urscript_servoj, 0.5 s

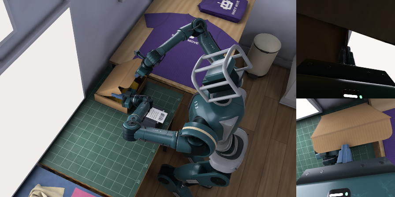R joints 124 25 -113 103 -86 70 75, 509 -75 228, 43 0 -90, 1 -100 0, 0. L joints 83 14 -113 96 -4 -88 -63, 599 34 122, 99 9 -12, -10 99 -6, 2. Torso joints 265. Base. Camera -8 1007 1579, 23 -57 -79, -89 -44 6
servoj([2.1622, 0.4396, -1.9667, 1.7920, -1.5091, 1.2135, 1.3005]) # right
rq_move(255) # right
servoj([1.4470, 0.2440, -1.9718, 1.6726, -0.0636, -1.5327, -1.1025]) # left
rq_move(250) # left
set_torso([0.265])
set_base([0.000, 0.000, 0.0000])

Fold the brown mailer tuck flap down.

servoj([2.1397, 0.4402, -2.0381, 1.9073, -1.7518, 1.1258, 1.4976]) # right
servoj([1.4469, 0.2399, -1.9687, 1.6708, -0.0569, -1.5410, -1.1081]) # left
rq_move(255) # left
